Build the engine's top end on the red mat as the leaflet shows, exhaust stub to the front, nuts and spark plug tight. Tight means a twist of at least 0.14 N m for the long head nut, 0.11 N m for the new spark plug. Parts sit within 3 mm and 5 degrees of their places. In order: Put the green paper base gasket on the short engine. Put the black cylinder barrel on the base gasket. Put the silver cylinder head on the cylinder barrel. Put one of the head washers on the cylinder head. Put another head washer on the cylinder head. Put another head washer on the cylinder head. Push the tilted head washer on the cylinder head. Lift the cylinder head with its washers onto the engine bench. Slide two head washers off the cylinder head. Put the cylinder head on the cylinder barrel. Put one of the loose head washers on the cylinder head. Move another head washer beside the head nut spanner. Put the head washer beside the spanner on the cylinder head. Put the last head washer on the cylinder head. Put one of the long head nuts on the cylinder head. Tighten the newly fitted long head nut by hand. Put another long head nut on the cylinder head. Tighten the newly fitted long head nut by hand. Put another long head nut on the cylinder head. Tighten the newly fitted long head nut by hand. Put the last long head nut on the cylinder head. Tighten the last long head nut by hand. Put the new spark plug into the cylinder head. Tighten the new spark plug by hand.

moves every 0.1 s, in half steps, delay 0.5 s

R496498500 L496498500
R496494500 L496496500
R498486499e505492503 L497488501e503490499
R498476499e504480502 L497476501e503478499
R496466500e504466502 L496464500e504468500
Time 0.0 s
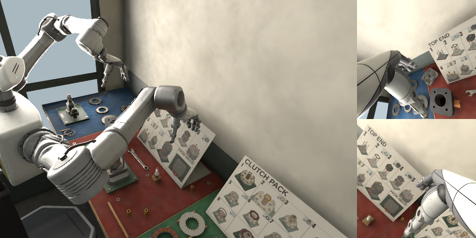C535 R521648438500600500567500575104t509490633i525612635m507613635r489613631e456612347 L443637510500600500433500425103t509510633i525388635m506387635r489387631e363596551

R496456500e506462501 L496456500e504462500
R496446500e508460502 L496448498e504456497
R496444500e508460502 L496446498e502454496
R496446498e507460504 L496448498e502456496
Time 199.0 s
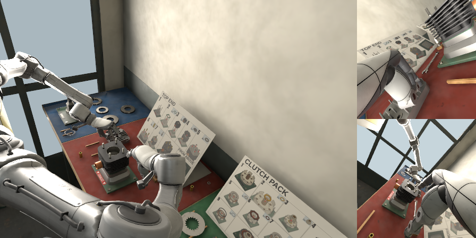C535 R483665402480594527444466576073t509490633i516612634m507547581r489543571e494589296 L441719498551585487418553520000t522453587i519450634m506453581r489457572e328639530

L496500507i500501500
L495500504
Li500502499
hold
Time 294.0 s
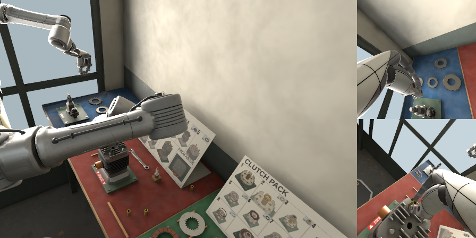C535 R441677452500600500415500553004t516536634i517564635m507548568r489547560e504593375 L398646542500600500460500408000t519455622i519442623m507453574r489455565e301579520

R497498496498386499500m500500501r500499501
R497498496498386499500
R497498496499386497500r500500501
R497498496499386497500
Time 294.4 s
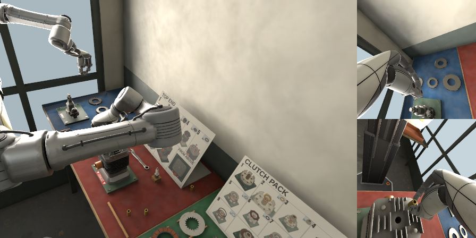C535 R441677452500600501401500488006t516535634i517566635m507548568r489547560e501601385 L398646542500600500460500408000t519455622i519442623m507453574r489455565e301579520

R497496496499386497500e439464561
R498496495499388497500
R500496496500388496500t500499500i499500500m500500502r500499501
R500498496499386497500
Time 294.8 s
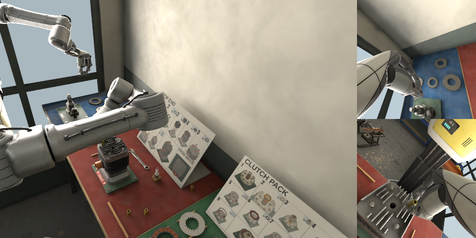C535 R440677452499600500448500414006t516535634i517566635m507548569r489546561e487600407 L398646542500600500460500408000t519455622i519442623m507453574r489455565e301578520

R500498496499386497500m500499502
R500498496501386498500m500500502r500499502
R499498497501386498500i500501500m500499505r500499505
R499496497501386498500m500499506r500499506e496446487
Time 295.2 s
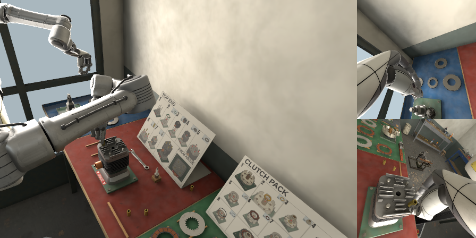C535 R440677452499600500525500403006t516535634i517566635m507548569r489546561e477592416 L397646542500600500460500408000t519455622i519442623m507453574r489455565e301578520

R500496496501388498500m500500506r500499506
R500496496501396498500t500499500m499500505
R498498495501432498500m499500502r500500502
R499498497500472500500m500500502r500500501
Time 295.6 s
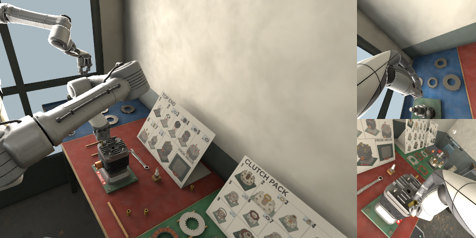C535 R441677452499600500588501452007t516534634i517567635m507548572r489545563e473583417 L397646542500600500460500408000t519455622i519442623m507453574r489455565e301578520

hold
R498498499r500500501
hold
hold
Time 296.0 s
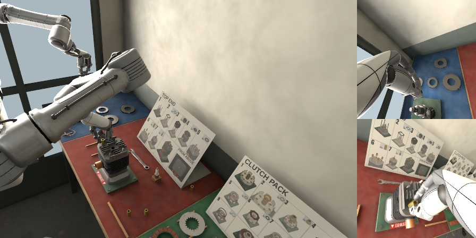C535 R441677452500600500598500518007t516534634i517568635m507547578r489543570e475576413 L397646542500600500460500408000t519455622i519442623m507453574r489455565e301578520

hold
R500498496
R500498496
hold
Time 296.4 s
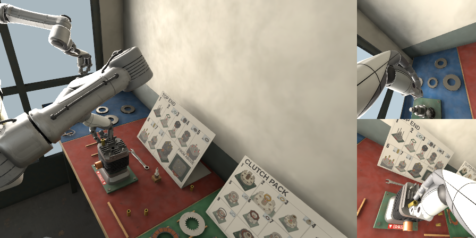C535 R441677452500600500595500530008t516533634i517568635m507547580r489543571e476574412 L398646542500600500460500408000t519455622i519442623m507453574r489455565e301578520

hold
Rt500503500i500498500
R499498497500502500500t500504500i500496500
hold
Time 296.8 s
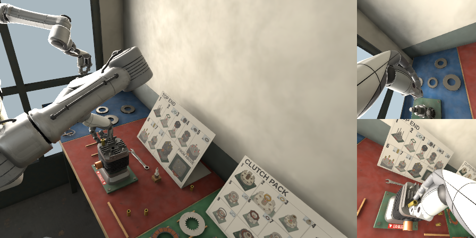C535 R441677451500600500595500530008t516533634i517568635m507547580r489544571e476574412 L398646542500600500460500408000t519455622i519442623m507453574r489455565e301578520

R499500497500506500500t500504500i500496500
R499500497501526498500i501496500
R499498497501550498500t500501499i500498499
R499498497500578500500t500508497i501492497m500500498r500500498
R499500497500602500500t501514495i502486495m500500496r500500497
R497500496500614500500t502516495i503484494r500500497
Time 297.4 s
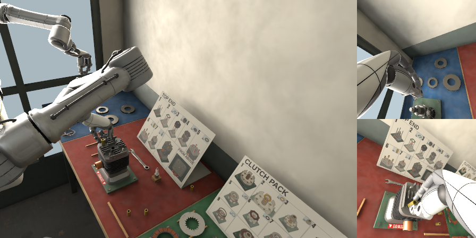C535 R441677451500600500596500529003t516536634i517565635m507547580r489544571e475575412 L398646542500600500460500408000t519455622i519442623m507453574r489455565e301578520

R497500496500614500500t501515495m500500497r500500497e499550515
R499500497500616500500t501515495m500500497r500500497
R499500497500616500500t501515495m500500497r500500497
R499500497500614500500t501515495m500500497r500500497
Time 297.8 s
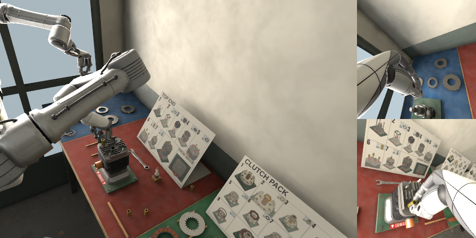C535 R441676451500600500599500487001t516538634i517563635m507547579r489544570e473581417 L397646542500600500460500408000t519455622i519442623m507453574r489455565e301578520

R499500497502614501500t501515495m500500497r500501497
R501500498502614501500t501515495m500500497r500501497
R501498498502616501500t501515495m500500497r500501497
R501498498501616503500t501515495m500500497e557528437
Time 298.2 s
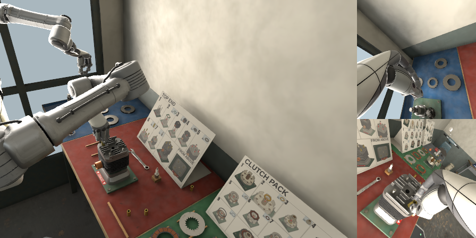C535 R440677451501600500557499418000t517538634i518563635m507547575r489544566e475591417 L398646542500600500460500408000t519455622i519442623m507453574r489455565e301578520

R501500498501614503500t501515495m500501497r500501498
R501500498502614501500t501515495
R499500497502614501500t501515495r499502499
R500498496504616502500t502515495
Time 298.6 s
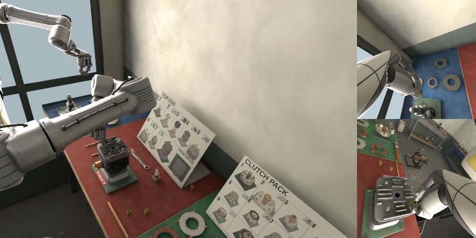C535 R440677452501600499488500401000t517538634i518562635m507547571r489545563e482598412 L398646542500600500460500408000t519455622i519442623m507453574r489455565e301578520

R500500496504616502500t502515495
R500500496502616501500
R500500496503616499500e520440431
R500500496503614499500
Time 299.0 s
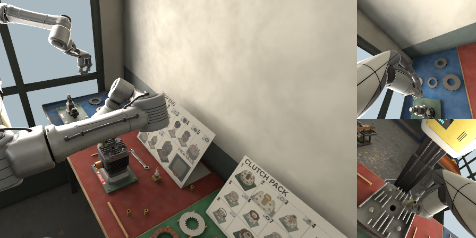C535 R440677452501600499419500442001t517539634i518562635m507548568r489546560e493602398 L398646542500600500460500408000t519455622i519442623m507453574r489455565e301578520

R497500496504606500500
R498498495504568500500
R498498495504526500500
hold
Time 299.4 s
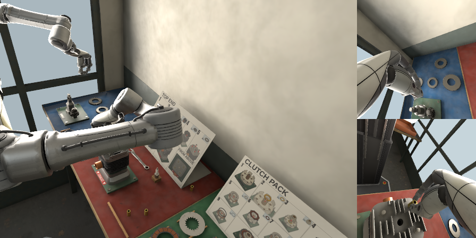C535 R441677452500600498405501531001t517538634i518562635m507548568r488547560e503595377 L398646542500600500460500408000t519455622i519442623m507453574r489455565e300578520

hold
Rt502513496i501489496
R497498496500494500500t501505499i501495499
R497498496500474500500t500499500i500499500
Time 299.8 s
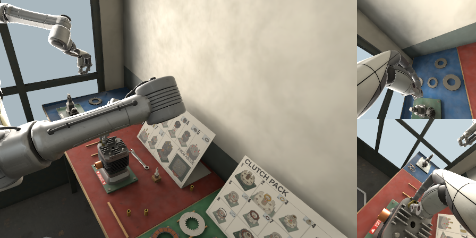C535 R441677452500600499441500580001t516538634i518562635m507548568r488547560e498574378 L397646542500600500460500408000t519455622i519442623m507453574r489455565e301578520

R499500497500452500500t500499500i501500500
R502500496500424500500i500501500
R501500498500404500500t500499500
R496500498502392501500t500498500i500501499
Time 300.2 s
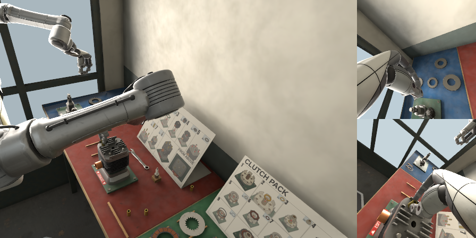C535 R441677452499600500441499581001t517538634i518562635m507548568r488547560e498574378 L398646542500600500460500408000t519455622i519442623m507453574r489455565e301578520

R496500498500390500500
R496498498500392500500
R496498498498392499500
R497498496498390499500m500500501
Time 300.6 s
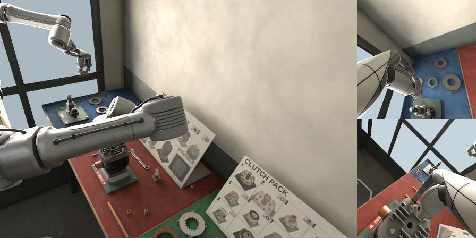C535 R441677452500600500418500558004t516536634i518564635m507548568r488547560e504590374 L398646542500600500460500408000t519455622i519442623m507453574r489455565e301578520

R497498496499390497500i499501501m500500502r500498505e438484596
R497498496499390497500i499502501m500499508r501497507
R497500496500392496500
R499498497500392496500t500499500m499500504r500499505
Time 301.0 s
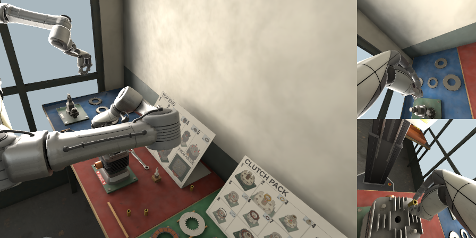C535 R441677452499600501401499484006t516534634i518565635m507548568r488547560e501604386 L397646542500600500460500408000t519455622i519442623m507453574r489455565e301578520

R500498496500390496500m499500502r500499504
R500498496500390496500m500500502
R499500497500390496500r500500502
R499498497500390496500i499501500m500500502 Lt500499499
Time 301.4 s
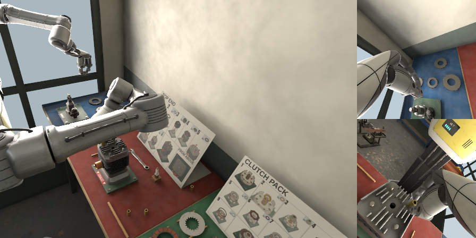C535 R440677452498600500449499414007t516534634i517567635m507547573r489544565e487601407 L398646542500600500460500408000t519455622i519442623m507453574r489455565e301579520

R500498496502390496500m500500502r500500501e467450519
R502498496502392496500m500500502
R502498496501392498500m500500502
R502498496501392498500
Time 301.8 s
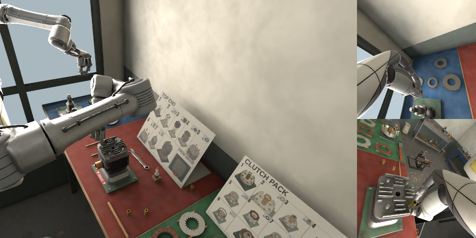C535 R440677452499600500524500403007t516533634i517567636m507547576r489543570e478595416 L398646542500600500460500408000t519455622i519442623m507453574r489455565e301579520

R502498496501390498500 Lt500498500
R500496496501390498500
R499496497502392501500
R499496497502392501500e535456446
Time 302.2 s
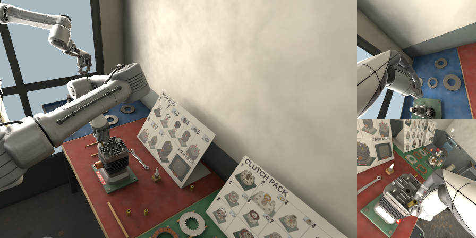C535 R440677451500600500585500448008t516533634i516568636m507547579r489543571e474585417 L397646542500600500460500408000t519456622i520442623m507453574r489455565e301579520

R502498496502392501500
R500498496502392501500
R500498496502400501500e542468425
R500498496502434501500
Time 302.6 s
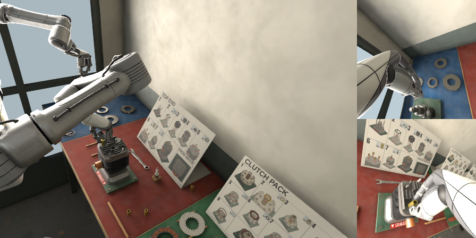C535 R440677451500600500597500524008t516533634i516568636m507547580r489543571e477576411 L398646542500600500460500408000t519456622i520442623m507453574r489455565e301579520

hold
hold
hold
hold
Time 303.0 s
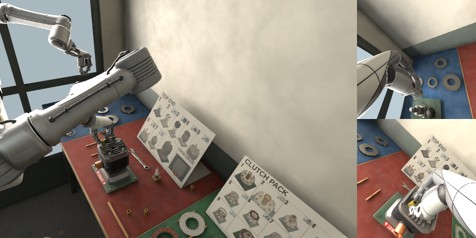C535 R441677452501600500553500585008t516533634i516568636m507547580r489543571e485569397 L398646542500600500460500408000t519456622i520442623m507453574r489455565e301578520

R500498496
Rt500502500i500496500
Rt501504500i501494500
R499498497500502500500i501494500
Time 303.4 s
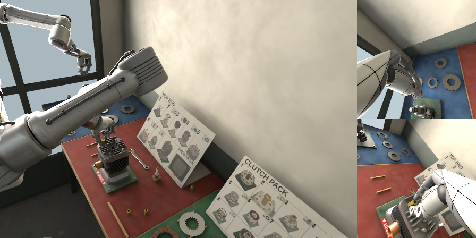C535 R441677451500600500535499594008t516533634i516568636m507547580r489543571e486567395 L397646542500600500460500408000t519456622i520442623m507453574r489455565e301579520

Rt501503501i501494500
R499498497500516500500t501503500i500499499
R500500496500536500500t500502499i501495498
R500500496500562500500t501509497i502489496m500500498r500500498
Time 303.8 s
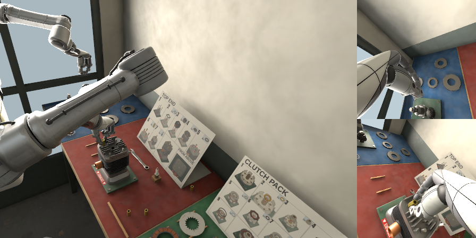C535 R441677451500600501535499594006t516534634i517567636m507547580r489543571e486567394 L398646542500600500460500408000t519456622i520442623m507453574r489455565e301579520

R499500497500588500500t501514495i503482494m500500496r500500497e464530565
R497500496500604500500t502516494i503482493r500500497
R496498495499608497500t501517494i502483494m500500497r500500497
R497498496499608497500t501516494m500500497r500500497
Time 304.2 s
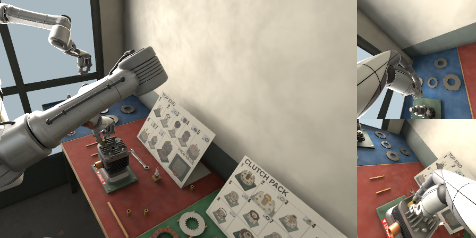C535 R441677452500600501539500592002t516537635i517564636m507547580r489543571e486568395 L398646542500600500460500408000t519456622i520442623m507453574r489455565e301579520

R496500498498608499500t501516495m500500497r500500497
R496500498500608500500t502516495m500500497r500501497
R497500496500610500500t501516494m500500497r500501497
R498500499500610500500t501516494m500500497r500501497e495548518
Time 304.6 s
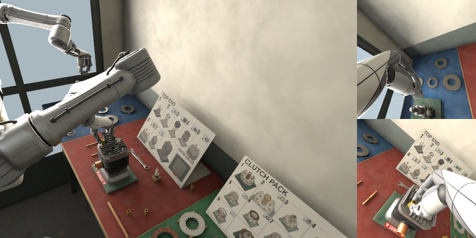C535 R441677451499600501588500548000t516538634i518562635m507547576r489543568e478575409 L397646542500600500460500408000t519456622i520442623m507453574r489455565e301579520

R498500499500608500500t501516494m500500497r500501497e496532512 Lt501498499
R498500499500608500500t501516494m500500497e500518504
R498498499500608500500t501516495m500501498r500501499
R501498498502608501500t501515495m500501498r500502499
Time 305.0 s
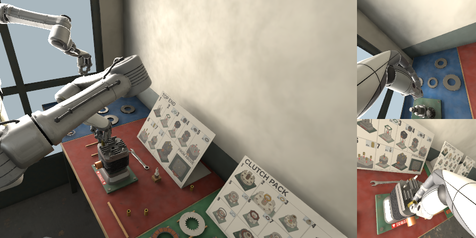C535 R441677451500600501596500472000t517538634i517562636m507547572r489544564e474586417 L398646542500600500460500408000t519456622i520442623m507453574r489455565e301579520

R501500498501608503500t501515495
R501500498501608503500t501516494
R501500498502610501500t501516494e550530452
R501500498502610501500t501516494
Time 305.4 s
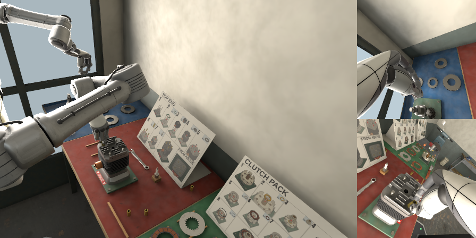C535 R440677451501600500557499418000t517538634i517562636m507548569r489545561e474589418 L398646542500600500460500408000t519456622i520442623m507453574r489455565e301578520

R501500498502608501500t501516495
R502498496502608501500t501516494
R502498496502610501500t501516494
R502500496504610502500t501516494e553498408
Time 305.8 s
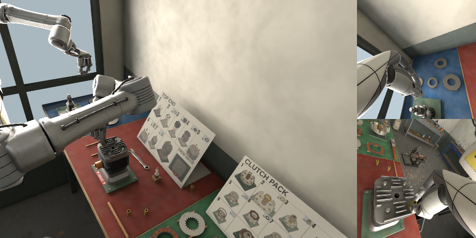C535 R440677452501600499474499403001t517538634i517562636m507549567r489547560e484598410 L398646542500600500460500408000t519455622i520442623m507453574r489455565e301578520

R502500496504610502500t501516494
R503500495504608502500t501516495
R503500495502608501500t501516495
R503500495502608501500t501516495
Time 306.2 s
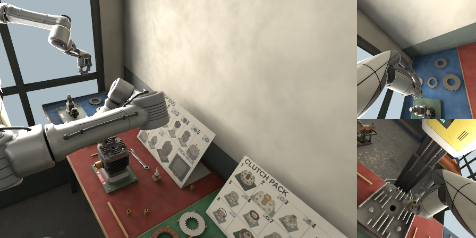C535 R440677452501600499414500449001t516538634i517562636m507549567r489547560e496600394 L398646542500600500460500408000t519455622i520442623m507453574r489455565e301578520

R500500496503610499500t501516494
R500498496504586500500t501516494
R499498493504544500500t501516494
Rt501516494
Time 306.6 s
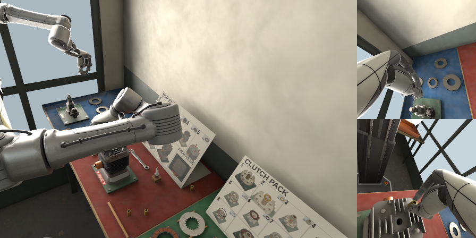C535 R441677452500600499403501525001t517538634i517562636m507549567r489547560e503594378 L397646542500600500460500408000t519455622i520442623m507453574r489455565e301578520

Rt501517495
Rt501517495
Rt500508498i501491497
R498498495500498500500t500499500i500499500
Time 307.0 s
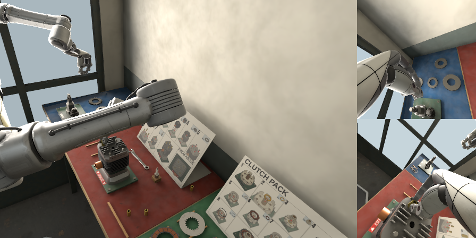C535 R441677452500600500439500580001t516538634i517561636m507549567r489547560e497573379 L397646542500600500460500408000t519455622i520442623m507453574r489455565e301578520

R497500496500484500500i500500499
R499500497500462500500t500499500i500500499
R502500496501436498500t500500499i500501500
R502500496500414500500t500499499i500501500
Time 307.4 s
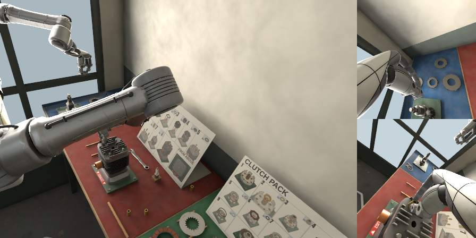C535 R441677452499600500441499581001t517538634i517562636m507549567r489547560e497572379 L398646542500600500460500408000t519455622i520442623m507453574r489455565e301578520

R499500497500398500500t500496500i500503500
R496498498500392500500t500497500e483564563
R496498498500390500500t500499500 Le505500503
R496498498500390500500t500501500
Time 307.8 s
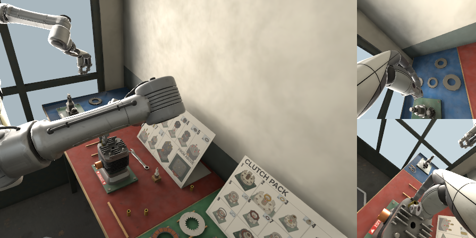C535 R440677452500600500428500569004t516536634i517563635m507549567r489547560e502586375 L397646542500600500460500408000t519455622i520442623m507453574r489455565e301578520

R496498498498390499500i499502500m500500502r500498504
R497500496499390497500i499501500m500498508r500499505
R498498499499392497500t500500501m500499506r500499506
R499500497499392497500m499499508r500499506
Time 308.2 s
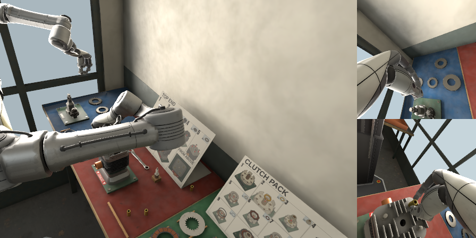C535 R441677452500600500400500504008t516533634i517567636m507549567r489547560e501600384 L398647542500600500460500408000t519455622i520442623m507453574r489455565e300579520

R497498496498390495500m499500505r500499505
R497498496500390496500m500500505r500498504
R499498497500390496500
R499500497500392496500m500500502e447458545
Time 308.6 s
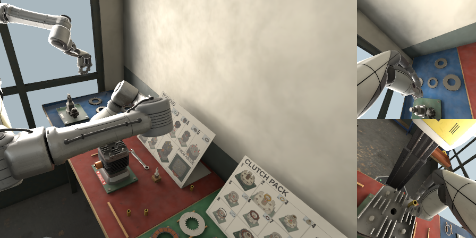C535 R440677452499600501420499440008t516534634i516568636m507548570r489546563e494602397 L398646542500600500460500408000t519455622i520442623m507453574r489455565e301578520

R500498496500392496500r500500501
R500498496502390496500
R500498496501390498500
R500498496501390498500
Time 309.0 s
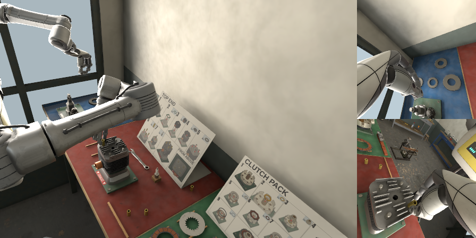C535 R440677452499600500495500400007t516534635i516568636m507547579r489544570e481597414 L397646542500600500460500408000t519455622i520442623m507453574r489455565e301578520

R502498496501390498500
R501498498501390498500
R501498498501392498500
R500498496501392498500e515452467
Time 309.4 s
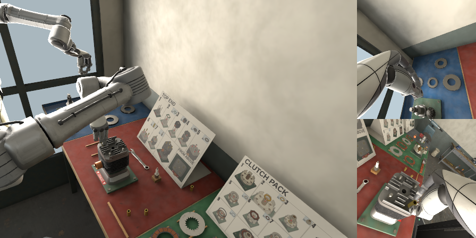C535 R440677451499600500567501426007t516534635i516568636m507547580r489543571e474587418 L397646542500600500460500408000t519455622i520442623m507453574r489455565e301578520

R500498496503392499500
R500496496502392501500
R500496496502392501500e543462430
R500498496502390501500
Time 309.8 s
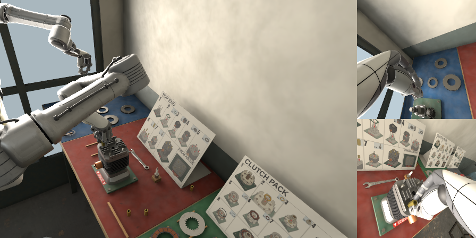C535 R441677451500600500600500495007t516534635i516568636m507547580r489544572e474578415 L397646542500600500460500408000t519455622i520442623m507453574r489455565e301578520

R500498496502414501500
R500496496502456501500
hold
hold
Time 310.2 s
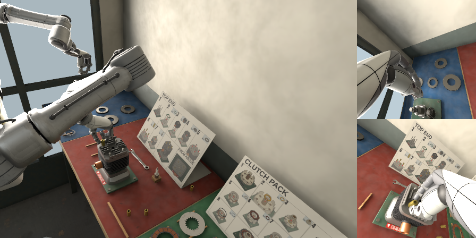C535 R441677451500600500575500566007t516534635i516568636m507547580r489544572e481570404 L397646542500600500460500408000t519455622i520442623m507453574r489455565e301578520

R499500497499500502500
R500500496
hold
Rt501504500i501496500
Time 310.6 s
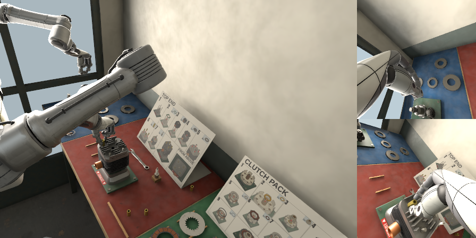C535 R441677451501600501536499593007t516534635i516568636m507547580r489544572e485566396 L398646542500600500460500408000t519455622i520442623m507453574r489455565e301578520

R499498497500502500500t501506500i501494500
Ri501494500
R499498497500502500500t501505500i500496500
R500500496500514500500t501515494i502484494m500500499r500500498
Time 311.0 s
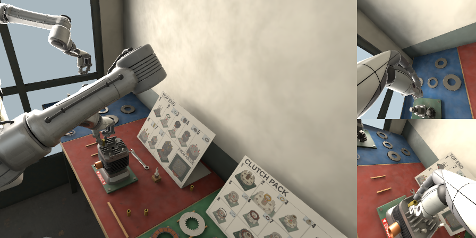C535 R441677451500600500535500594007t516534635i516568636m507547580r489544572e485566395 L397646542500600500460500408000t519455622i520442623m507453574r489455565e301578520

R500500496500536500500t504531486i506470485m500500497r500500497
R499500497500564500500t506541477i509460475m500500496r500500497e475522548
R497498496500588500500t505540478r500500497
R497498496501602498500t505541478i508461477m500500497r500500497
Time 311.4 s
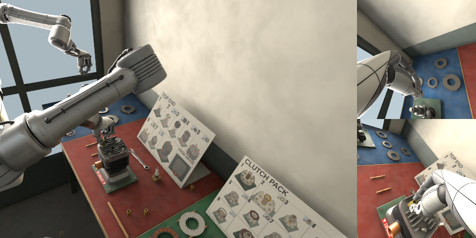C535 R441677451500600500536500593002t516537635i517564636m507547580r489544572e485566395 L398646542500600500460500408000t519455622i520442623m507453574r489455565e301578520

R497498496501608498500t505541478m500500497r500500497e456540567
R498498499501608498500t505541478m500500497r500500497
R498498499498608499500t505541478m500500497r500501497
R498498499498608499500t505541477m500500497r500501497
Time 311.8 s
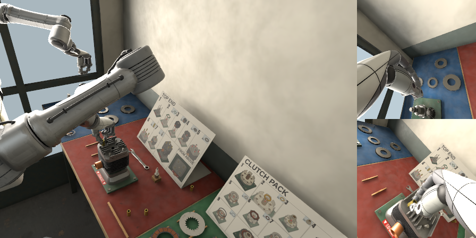C535 R441677451499600500564500577000t517539634i517562635m507547577r489544569e481570403 L398646542500600500460500408000t519455622i520442623m507453574r489455565e301578520

R500498500500610500500t505541477m500500497r500501497
R501498498500610500500t505541477m500500497
R501498498500608500500t505541478m500501497r500501498
R501498498500608500500t505541478r500502499
